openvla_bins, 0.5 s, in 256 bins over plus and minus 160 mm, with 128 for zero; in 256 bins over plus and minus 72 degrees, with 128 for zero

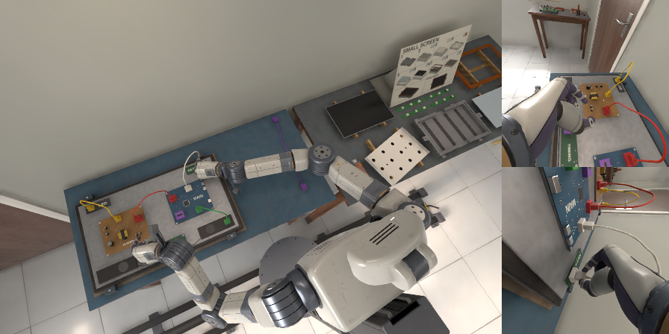R -214 -11 1170, -35 -41 84, -91 37 -21, 3, tips 12 36 124, 15 63 125, 7 45 62, -10 42 56, -22 42 51. L -371 240 933, -34 -30 89, 85 -51 15, 18, tips 15 -24 124, 15 -70 125, 6 -43 74, -10 -40 66, -21 -39 59. Base. Camera 1166, 4 -36 -93

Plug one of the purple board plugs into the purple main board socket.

130 127 129 128 128 128 0 128 128 128 128 128 128 128 128 128 128 128 128 128 128 128 128 128 128 128 128 128 48 128 128 128 128 128 128 128 128 128 128 128 128 128 128 128 128 128 128
